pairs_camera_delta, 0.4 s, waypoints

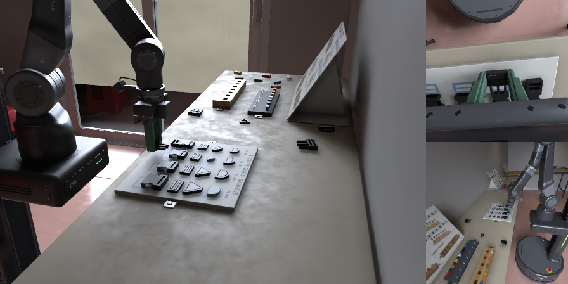R -151 4 1011, 1 91 41, 28 -39 88, 32. Base. Camera 457, 0 -91 -41

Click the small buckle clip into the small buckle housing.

position x=+1 y=+8 z=+6 rotation rx=+0.3 ry=-0.7 rz=-0.4 grip=-11
